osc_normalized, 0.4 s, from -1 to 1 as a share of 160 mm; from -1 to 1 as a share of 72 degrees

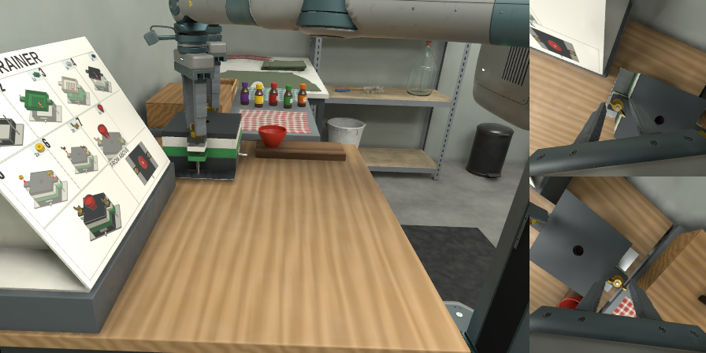R 740 -306 131, 0 0 -100, 49 -87 0, 54. L 743 -75 129, 0 0 -100, 49 -87 0, 54. Base. Camera 583 792 406, 0 -91 -42, -100 -1 3

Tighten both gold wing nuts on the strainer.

[-0.003, -0.002, -0.001, -0.001, 0.002, 0.345, 0.78, -0.002, 0.000, 0.001, 0.000, 0.001, 0.345, 0.78, 0.000, 0.000, 0.000]
